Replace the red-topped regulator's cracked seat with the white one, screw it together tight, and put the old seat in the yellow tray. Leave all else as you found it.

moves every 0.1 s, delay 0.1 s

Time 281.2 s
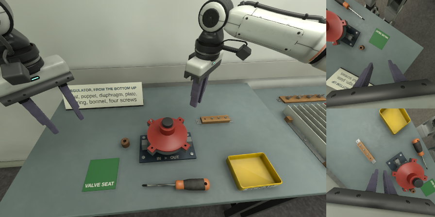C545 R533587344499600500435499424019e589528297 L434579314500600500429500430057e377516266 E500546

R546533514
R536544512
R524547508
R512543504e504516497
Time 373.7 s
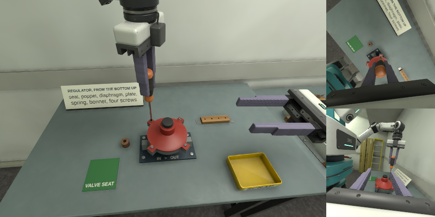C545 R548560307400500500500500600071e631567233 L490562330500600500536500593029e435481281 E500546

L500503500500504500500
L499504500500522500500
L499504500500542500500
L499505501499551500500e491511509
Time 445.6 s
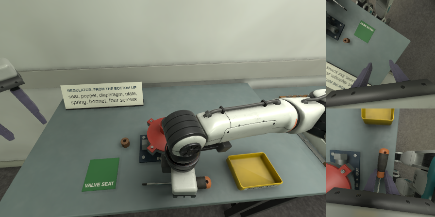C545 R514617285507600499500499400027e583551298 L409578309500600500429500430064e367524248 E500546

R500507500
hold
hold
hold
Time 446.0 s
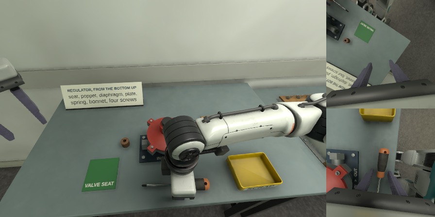C545 R513620285506600499500499400057e584553297 L409578309500600500429500430064e367524248 E500546

hold
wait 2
R500493500500504500500
R500486500500509500500
R500479500500515500500
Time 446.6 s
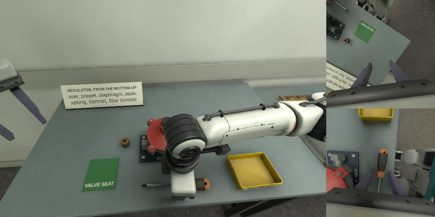C546 R513617285506600499496500400057e584553297 L409578309500600500429500430064e367524248 E500546

R500473500500518500500
R500469500500520500500e501479504
R500469499500521500500e500471504
R499469499500521500500e500473503
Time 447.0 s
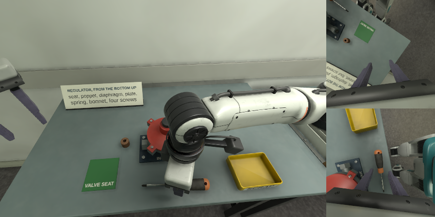C546 R513606285505600498468500405057e584547298 L409579309500600500429500430064e367524248 E500546

R499469500500521501500e499478501
R497470502500521501500e500476502 L500501500
R495473504500520500500e497469501
R488481509500520500500e491477502
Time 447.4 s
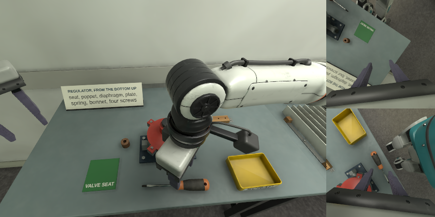C545 R512592285503600497440500420057e584536299 L409579309500600500429500430064e367524248 E500546

R481490514500520500492
R477497517500520501500
R475500519501520501500
R474500520501520500500
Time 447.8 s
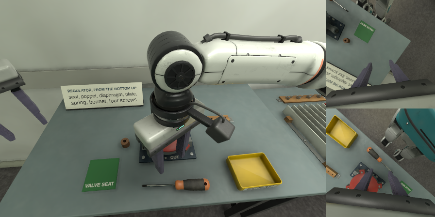C546 R504588291502600496418499443057e578530301 L409579309500600500429500430064e367524248 E500546

R474500519501521500500
R475501519501521501500
R475501520501521501500
R474500520501521501500
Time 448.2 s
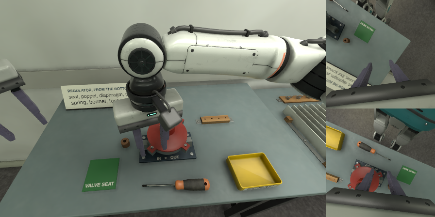C545 R493589300501600497404500472049e568529302 L409579309500600500429500430064e367524248 E500546

R474501519502521500500
R475502519502521500500
R475504519501521501500
R476507519501521501500
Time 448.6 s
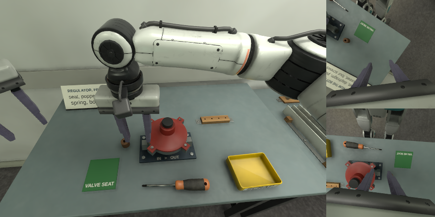C545 R482589309500600498400500504049e557528303 L409579309500600500429500430064e367524248 E500546

R476510518501521500500e475501497
R477513517501520500500e476502496
R479517516501520500500
R483522514501521500500
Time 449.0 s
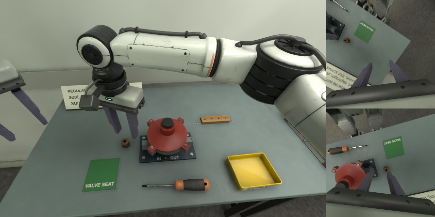C545 R471594316500600498406501535049e546529301 L409579309500600500429500430064e367524248 E500546

R486525511502521501500
R491526507502519501500
R495524504501517500500
R497518502501513500500
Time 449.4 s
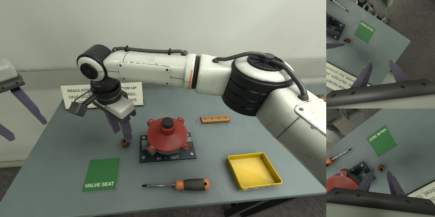C545 R466605321500600500422500562049e539535300 L409579309500600500429500430064e367524248 E500546

R499512501501508500500
R500507500500504500500
R500503500500502500500
R500501500
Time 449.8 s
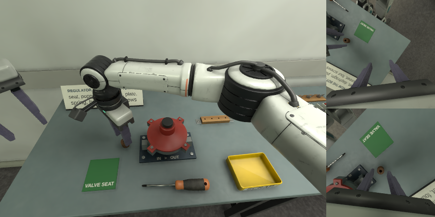C545 R466610321500600500429500571049e537538299 L409579309500600500429500430064e367524248 E500546

hold
hold
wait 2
R500507500
R501514500
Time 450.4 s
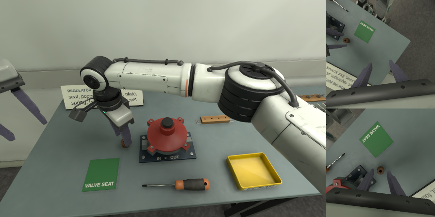C545 R466610321500600500429500571049e537538299 L409579309500600500429500430064e367524248 E500546

R501515500
R501513500500500500460e500503500
R500509500500500501460
R499503500500500501460
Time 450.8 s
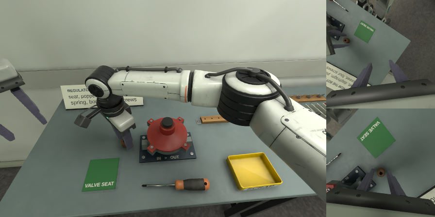C545 R466616321500600500429500571049e537540299 L409579309500600500429500430064e367524248 E500546

hold
R500500500500500500466
hold
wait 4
R500492500
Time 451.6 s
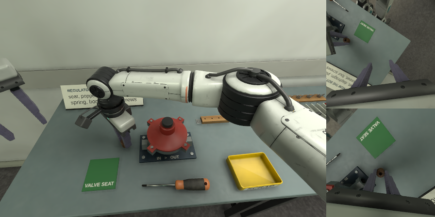C545 R466616321499600500429499571029e538541299 L409579309500600500429500430064e367524248 E500546

R501482500
R502470500
R505461499
R510455498
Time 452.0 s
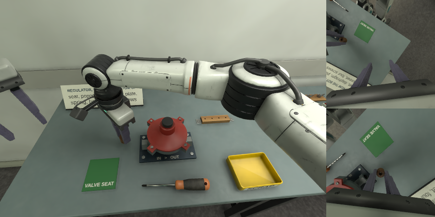C545 R466607321499600501429499571029e539537300 L409579309500600500429500430064e367524248 E500546

R515454496e516474503
R523456494e521474504
R529459492e529477503
R536466491
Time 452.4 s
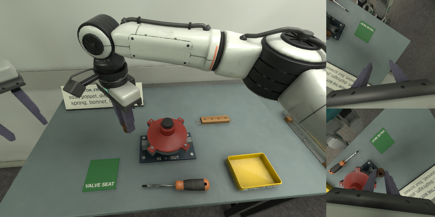C545 R475588319499600501429499571029e546527301 L409579309500600500429501430064e367525248 E500546

R541473490499500499500
R546480489
R548486488
R549492488
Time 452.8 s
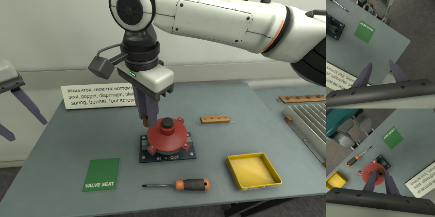C545 R493576314499600501429499571029e564521302 L409579309501600500429501430064e367524248 E500546

R550496488
R550500487e549500487
R550501487e548502484
R551502487
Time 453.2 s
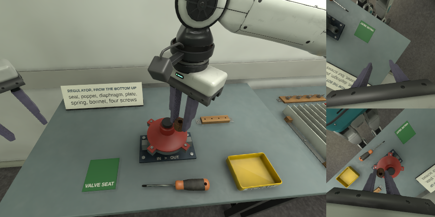C546 R515574309499600501429499571029e586521298 L409579309501600500429501430064e367524248 E500546

R551503487
R550505488
R549508488
R549511488
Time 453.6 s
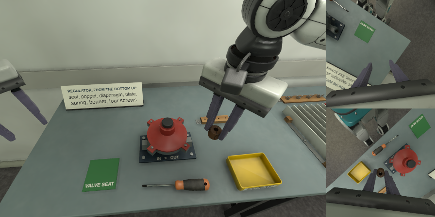C545 R537576303499600501429499571029e606524287 L409579309501600500429501430064e367525248 E500546

R548514488
R546520488
R542525489
R537532491
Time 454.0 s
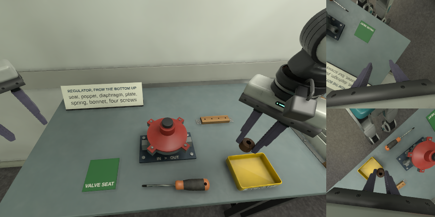C545 R558583298499600500429499571029e624530271 L409579309501600500429501430064e367525248 E500546

R531538493
R520539495
R511536497
R505527499
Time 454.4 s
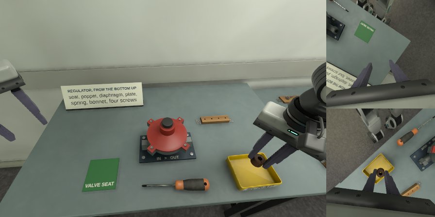C545 R569600295500600500429500571029e632537256 L409579309501600500429501430064e367525248 E500546

R502517500
R500509500
R500505500e500498500
hold
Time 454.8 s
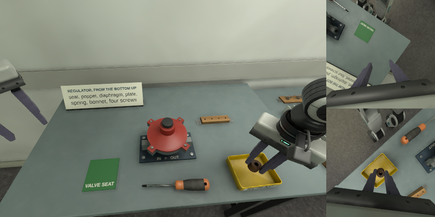C545 R570607295500600500429500571029e633539254 L409579309500600500429500430064e367525248 E500546

hold
R500500500
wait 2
R504503500
R507508500
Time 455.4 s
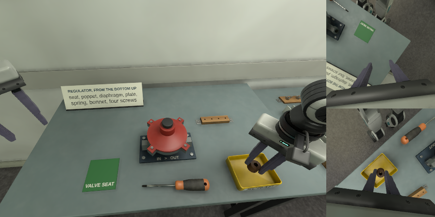C545 R570607295500600500429500571029e633539254 L409580309500600500429500430064e367525248 E500546

R505514500
R502519500
R500517500
R500512499500500500520
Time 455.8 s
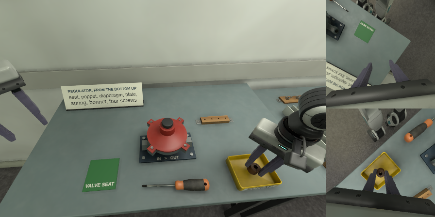C545 R572613295500600500429500571029e634540252 L409579309500600500429500430064e367525248 E500546

R500506499
R500502500
hold
hold
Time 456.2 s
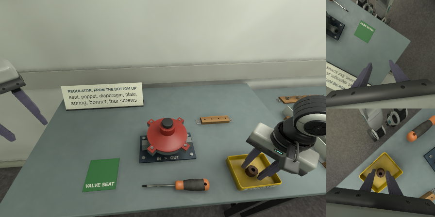C545 R572617295500600500429500571048e634541252 L409579309500600500429500430064e367525248 E500546

hold
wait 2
R500489500
R500475500
R500461500
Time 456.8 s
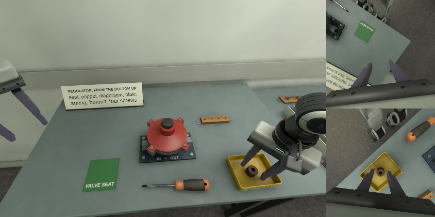C546 R572613295500600500429500571049e634541252 L409579309500600500429500430064e367525248 E500546

R500452500
R500448500
R500450500
R500460500e497486505
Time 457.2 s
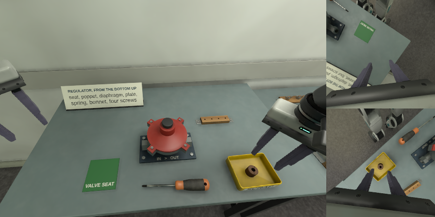C545 R572592295500600501429499571049e634536252 L409580309500600500429500430064e367525248 E500546

R500473500
R500486500
hold
R500500500
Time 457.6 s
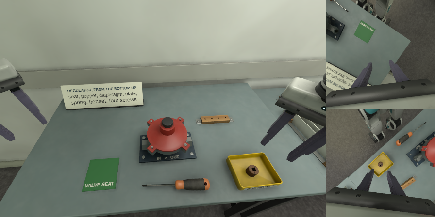C545 R572581295500600500429500571049e633531254 L409579309500600500429500430064e367524248 E500546

hold
hold
hold
hold
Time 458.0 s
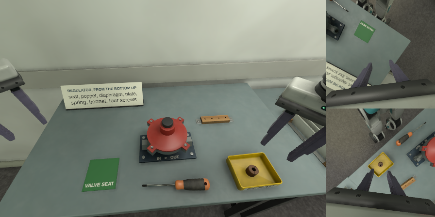C545 R572581295500600500429500571049e633531254 L409579309500600500429500430064e367524248 E500546

hold
hold
hold
hold
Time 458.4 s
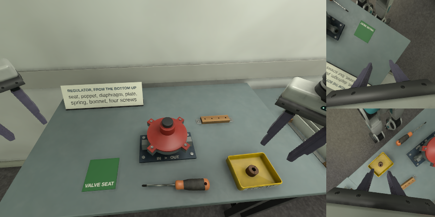C545 R572581295500600500429500571049e633531254 L409579309500600500429500430064e367524248 E500546

done
